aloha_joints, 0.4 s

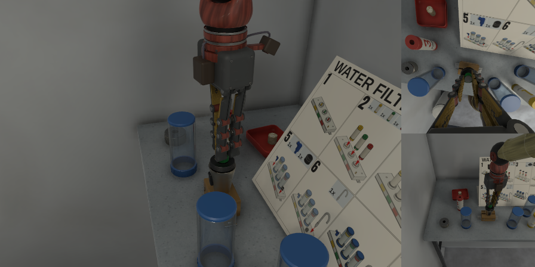R joints -12 29 36 62 0 52 -161, 709 142 144, 1 1 -100, -13 -99 -1, 20. Torso joints 260. Camera 397 -246 474, 48 70 -53, 82 -57 -1
[-0.203, 0.512, 0.621, 1.088, 0.007, 0.907, -2.811, 0.15, 0.260]

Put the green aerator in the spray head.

[-0.202, 0.525, 0.627, 1.085, 0.007, 0.890, -2.812, 0.00, 0.260]
